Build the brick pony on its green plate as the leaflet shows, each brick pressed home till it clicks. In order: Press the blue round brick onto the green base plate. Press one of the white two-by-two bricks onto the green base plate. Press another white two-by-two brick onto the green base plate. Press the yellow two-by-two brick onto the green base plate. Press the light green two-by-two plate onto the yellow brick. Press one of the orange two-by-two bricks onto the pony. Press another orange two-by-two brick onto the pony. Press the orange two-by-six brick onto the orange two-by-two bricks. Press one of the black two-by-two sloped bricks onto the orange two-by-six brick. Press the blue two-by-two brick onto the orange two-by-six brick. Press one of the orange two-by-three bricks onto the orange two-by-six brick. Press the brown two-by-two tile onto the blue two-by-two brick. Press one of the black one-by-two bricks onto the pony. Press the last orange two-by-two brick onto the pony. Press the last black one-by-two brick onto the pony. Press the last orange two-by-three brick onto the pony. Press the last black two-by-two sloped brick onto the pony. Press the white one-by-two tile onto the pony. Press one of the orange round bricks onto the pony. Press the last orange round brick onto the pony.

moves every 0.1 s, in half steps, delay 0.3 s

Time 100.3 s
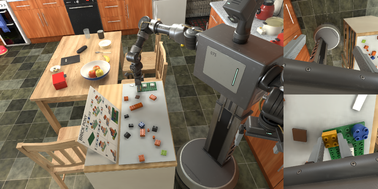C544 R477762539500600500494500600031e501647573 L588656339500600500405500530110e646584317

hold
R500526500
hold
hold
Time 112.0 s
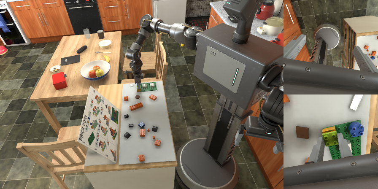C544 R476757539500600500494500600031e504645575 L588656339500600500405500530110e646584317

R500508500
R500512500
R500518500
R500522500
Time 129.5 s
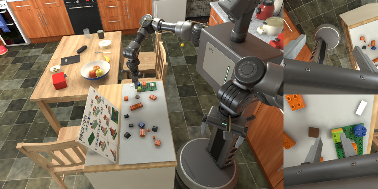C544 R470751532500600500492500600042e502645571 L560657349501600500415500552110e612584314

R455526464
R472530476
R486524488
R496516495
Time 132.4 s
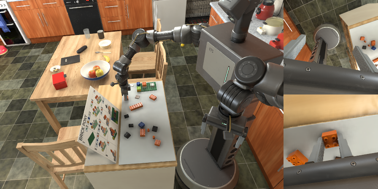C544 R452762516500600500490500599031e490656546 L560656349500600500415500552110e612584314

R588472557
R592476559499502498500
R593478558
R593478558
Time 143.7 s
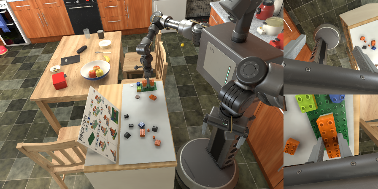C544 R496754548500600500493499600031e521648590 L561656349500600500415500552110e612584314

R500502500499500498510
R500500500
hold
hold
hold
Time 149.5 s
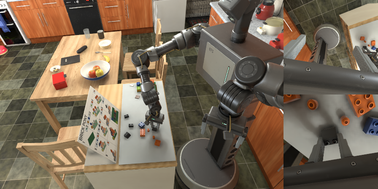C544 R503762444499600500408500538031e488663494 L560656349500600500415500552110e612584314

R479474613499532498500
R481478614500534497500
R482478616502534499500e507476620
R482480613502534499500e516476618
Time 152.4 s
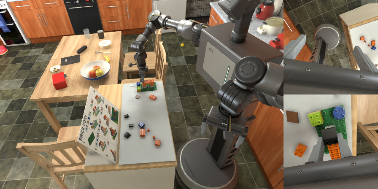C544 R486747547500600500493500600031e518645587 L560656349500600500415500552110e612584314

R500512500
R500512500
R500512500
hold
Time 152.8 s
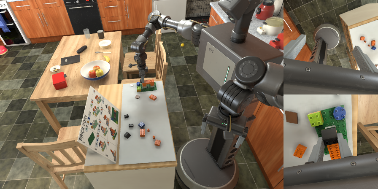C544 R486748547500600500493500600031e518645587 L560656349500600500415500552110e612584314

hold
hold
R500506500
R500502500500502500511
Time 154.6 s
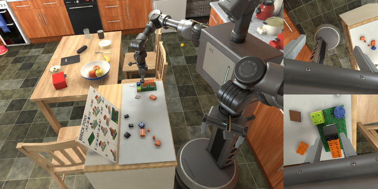C544 R486743546500600500492500600042e518644588 L560656349500600500415500552110e612584314

R493512388500476500500
R496516391502476499500
R494516389500476500500
R496516388500478500500
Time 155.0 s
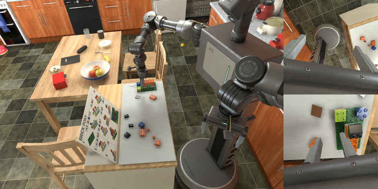C544 R485741528499600500479500598042e507643577 L560656349500600500415500552110e612584314

R494516389500478500500
R494516389500476500500
R493516388498476501500e464514395
R494516389498476501500e470510393
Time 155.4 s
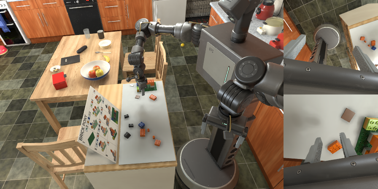C544 R484744508500600500464500593042e494646558 L560656349500600500415500552110e612584314

R496516391500476500500
R496516391500476500500
R494516392498478501500
R497520402498480501500
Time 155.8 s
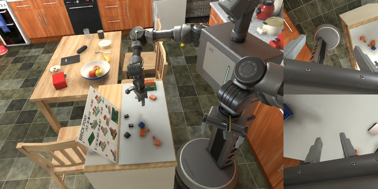C544 R482748483500600500447500585042e486649536 L560656349500600500415500552110e612584314

R496524415500482500500
R497530440500486500500
R497532460500488500500
R498526481498492501500
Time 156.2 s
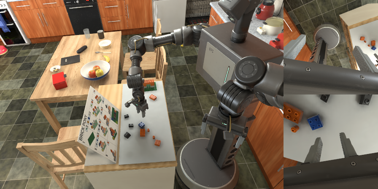C544 R481752461500600500434500575042e484653514 L560656349500600500415500552110e612584314

R501516494
R500508500
hold
R500500500
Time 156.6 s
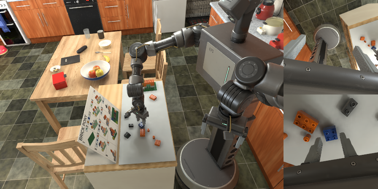C544 R481758451500600500428500569042e485657503 L560656349500600500415500552110e612584314

hold
hold
R501510502
R501518502
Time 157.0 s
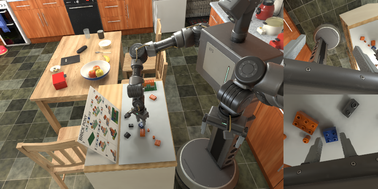C544 R481759451500600500428500569042e485658503 L560656349500600500415500552110e612584314

R501524502
R500524500
R500518500
R500510500
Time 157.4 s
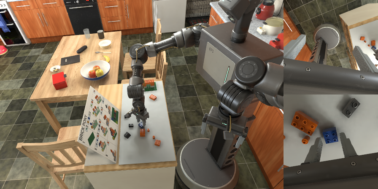C544 R481761451500600500428500569042e486659503 L560656349500600500415500552110e612584314

hold
hold
R500500500500500500460
R500500500500500500460
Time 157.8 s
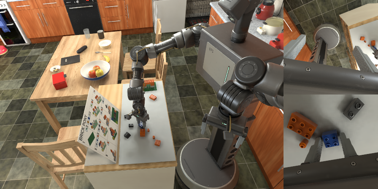C544 R481764451500600500428500569042e486662502 L560656349500600500415500552110e612584314

R500500500500500500460
R500500500500500500466
hold
hold
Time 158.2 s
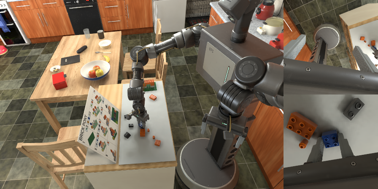C544 R481765451500600500428500569031e486662502 L560656349500600500415500552110e612584314

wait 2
R500480507500502500500
R502462516500506500500
R504452542500512500500
R509454568500516500500e490464573
R511460592500520500500e494468592
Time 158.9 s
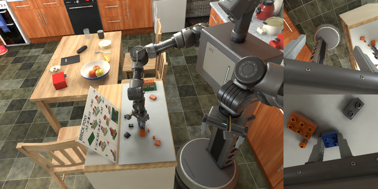C544 R481763452500600500428500570031e486661503 L560656349500600500415500552110e612584314

R511466604500522497500e501472604
R512472609500524497500e508476611
R512472609502524499500e514474609
R514474609500522500500
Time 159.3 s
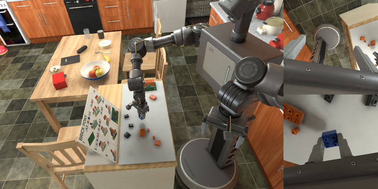C544 R483754464499600500436500577031e484654517 L560656349500600500415500552110e612584314

R513474608500522500500
R513474610502522499500
R513474608502522499500
R513474608500524500500
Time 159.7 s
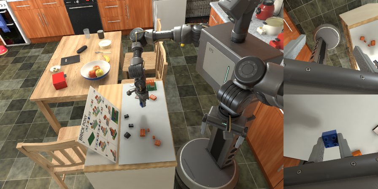C544 R485748486500600499450500586031e487650540 L560656349500600500415500552110e612584314

R512472609500524500500
R513472608500522500500e566478595
R513474608502522499500e571476592
R512476606502522499500e573482580
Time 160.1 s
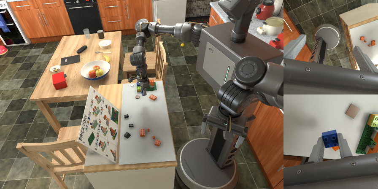C544 R487743509499600500465500594031e496646562 L560656349500600500415500552110e612584314

R511480602500522500500
R510490590500520500500
R509500576500516500500
R506518551502512499500
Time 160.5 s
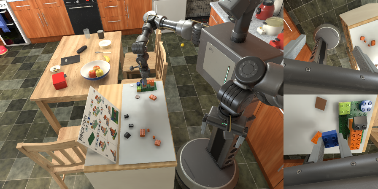C544 R490737531500600500480500598031e511641581 L560656349500600500415500552110e612584314

R502530526
R499528508500504500500
R500518500
R500508500
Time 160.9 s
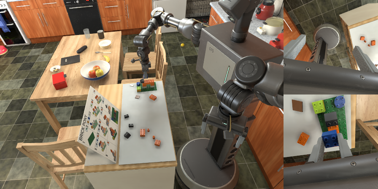C544 R492736546500600499491501600031e523642591 L560656349500600500415500552110e612584314

hold
hold
hold
hold
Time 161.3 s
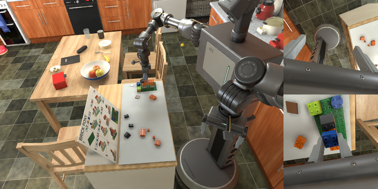C544 R492742548500600499494501600031e523643591 L560656349500600500415500552110e612584314

R502504499
R503510498
R502518499
R500520500
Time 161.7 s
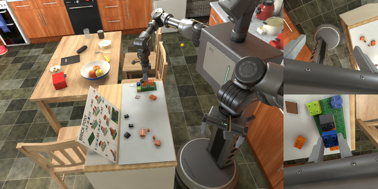C544 R492742548500600499494501600031e523643591 L560656349500600500415500552110e612584314

R500520500
R499518498500498500500
R497512500
R498508501
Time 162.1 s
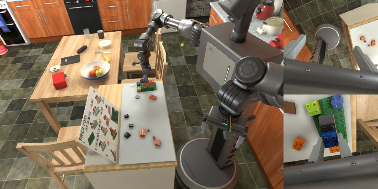C544 R492745548500600499494501600031e522644591 L560656349500600500415500552110e612584314

R501510502
R502512499
R502516499
R500520500
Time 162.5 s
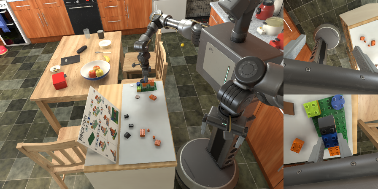C544 R492748548500600499493501600031e521645590 L560656349500600500415500552110e612584314

R501518502
hold
hold
hold
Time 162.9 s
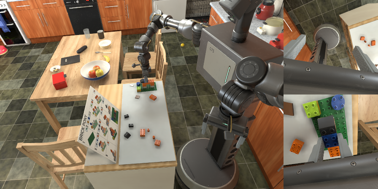C544 R492749548499600500493500600031e521645589 L561656349500600500415500552110e612584314

hold
R501510502
R501504502499500498511
R500502500
hold
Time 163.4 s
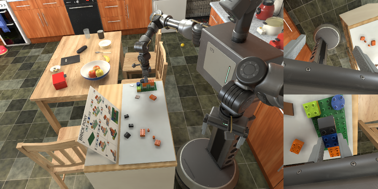C544 R492749548499600500493500600031e521645589 L561657349500600500415500552110e612584314

hold
R503498500
hold
hold
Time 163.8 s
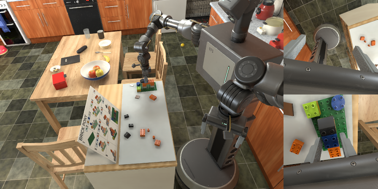C544 R492749548500600499493501600042e521646590 L560656349500600500415500552110e612584314

hold
R500480500
R500460497501504502500
R506458481501514502500
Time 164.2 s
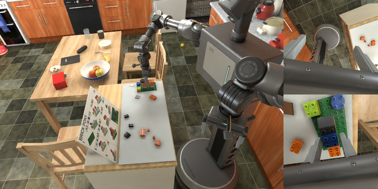C544 R492749548500600499493501600042e521645590 L560656349500600500415500552110e612584314

R514470462500524500500
R520486443502532499500e465492476
R522500433502538499500
R523510428500540500500
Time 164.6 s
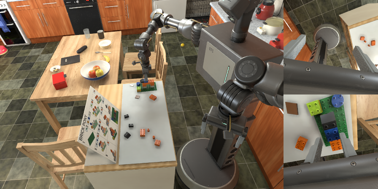C544 R493742545499600500500500600042e522644591 L560656349500600500415500552110e612584314

R525518426499540498500
R526524428499540498500
R525530434500540500500
R523542440500540500500
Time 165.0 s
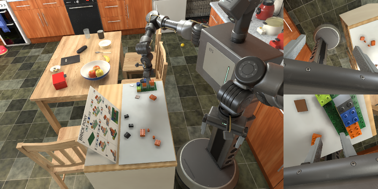C544 R497742532499600500526500597042e514644584 L560656349500600500415500552110e612584314

R518550451500538500500
R510552467500534500500
R507548482498526501500
R502536493498516501500
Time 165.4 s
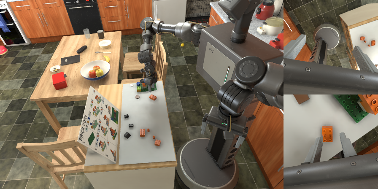C544 R502750519500600500552500586042e504649573 L560656349500600500415500552110e612584314

R502522499500508500500e497510492
R500508500e498500497
Re499498498
hold
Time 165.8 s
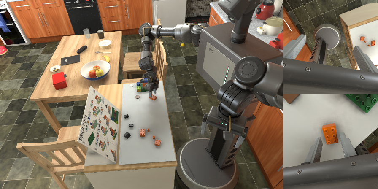C544 R503758515499600500565500576042e501656567 L560656349500600500415500552110e612584314

hold
hold
R500510500
R500520500
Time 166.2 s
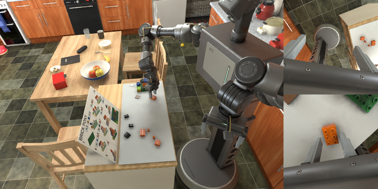C544 R503759515500600500565500576042e501656566 L560656349500600500415500552110e612584314

R502524499
R502522499
R500516500
R500510500
R500504500498502501500
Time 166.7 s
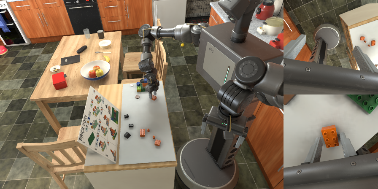C544 R503762515500600500565500576042e501658566 L560656349500600500415500552110e612584314

hold
hold
R500498500500500500460
hold
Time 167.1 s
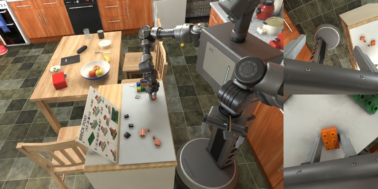C544 R504765515500600500566500575042e501660566 L560656349500600500415500552110e612584314

hold
hold
hold
hold
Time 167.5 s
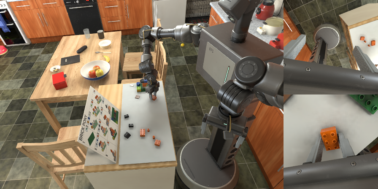C544 R503765515499600500566501575031e501660566 L560656349500600500415500552110e612584314

R500478503500492500500
R500456507500484500500
R498440521500474500500
R499438538502466499500
R498440551502462499500
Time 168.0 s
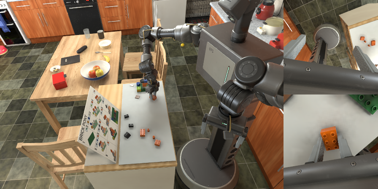C544 R503763515499600500565501576031e501659566 L560656349500600500415500552110e612584314

R499448558500460500500
R498454564500460500500e551460562
R498456567500460500500
R498458567500462500500
